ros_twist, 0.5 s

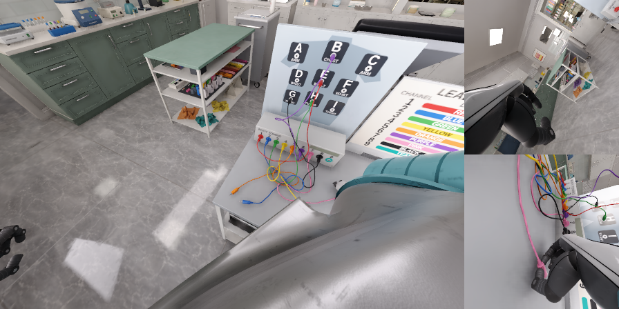R 85 -568 -1, -7 -53 -85, 99 -13 0, 2, tips 17 35 106, 18 59 107, 7 44 69. L 429 338 182, 55 -6 -83, -71 50 -50, 13, tips 18 -27 107, 17 -67 108, 7 -43 74. Base. Head -33 52. Camera 117 -40 598, 51 -34 -79, -55 -84 0

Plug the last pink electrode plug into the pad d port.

right_twist: {linear: {x: 0.026, y: 0.013, z: 0.068}, angular: {x: 0.02, y: 0.01, z: 0.01}}
right_gripper: {position: 0.000}
right_thumb: {thumb_x: 0.000, thumb_y: 0.000, thumb_z: 0.000}
right_index: {index_x: 0.000, index_y: 0.000, index_z: 0.000}
right_middle: {middle_x: 0.000, middle_y: 0.000, middle_z: -0.010}
left_twist: {linear: {x: 0.000, y: 0.000, z: 0.000}, angular: {x: 0.00, y: 0.00, z: 0.00}}
left_gripper: {position: 0.012}
left_thumb: {thumb_x: 0.000, thumb_y: 0.000, thumb_z: 0.000}
left_index: {index_x: 0.000, index_y: 0.000, index_z: 0.000}
left_middle: {middle_x: 0.000, middle_y: 0.000, middle_z: 0.000}
cmd_vel: {linear: {x: 0.000, y: 0.000}, angular: {z: 0.000}}
head: {pan: 0.00, tilt: 0.00}
